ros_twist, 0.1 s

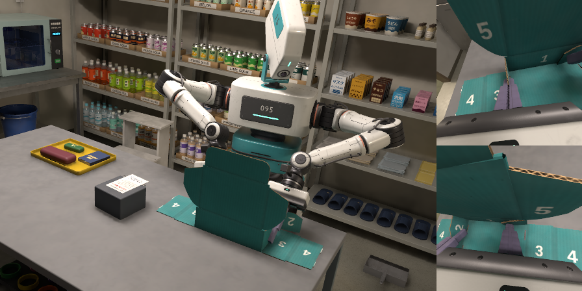R 614 -26 43, 49 20 -85, -14 -94 -31, 0. L 611 154 20, 72 -13 -68, -18 -98 0, 3. Base. Camera 1672 304 718, -89 -28 -37, -34 94 9

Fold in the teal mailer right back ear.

right_twist: {linear: {x: -0.012, y: -0.001, z: 0.012}, angular: {x: 0.00, y: 0.00, z: 0.00}}
right_gripper: {position: 0.000}
left_twist: {linear: {x: 0.000, y: 0.000, z: 0.000}, angular: {x: 0.00, y: 0.00, z: 0.00}}
left_gripper: {position: 0.003}
cmd_vel: {linear: {x: 0.000, y: 0.000}, angular: {z: 0.00}}
